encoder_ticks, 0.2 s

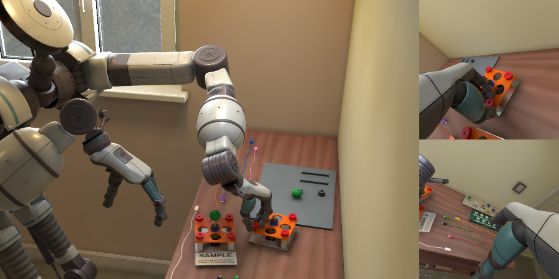R joints 83 65 -30 126 -113 98 -135, 618 -331 319, 0 0 -100, 100 0 0, 119, tips 21 -14 152, 30 130 154, 6 130 155. L joints 122 20 -112 90 69 -96 132, 789 63 75, 0 2 -100, -49 -87 -2, 18, tips 22 -39 154, 34 -78 155, 9 -77 155. Torso joints 465. Base. Camera 1216 -1279 1059, -35 82 -45, 92 40 1
2988,2791,1711,3480,768,3163,512,119,21,-14,152,30,130,154,6,130,155,3439,2273,772,3076,2834,955,3550,18,22,-39,154,34,-78,155,9,-77,155,465,0,0,2048

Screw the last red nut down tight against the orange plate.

2987,2791,1710,3480,767,3163,512,119,21,-14,152,30,130,154,6,130,155,3461,2336,749,3169,2735,1095,3371,0,24,-59,147,32,-66,151,8,-65,150,466,0,0,2048
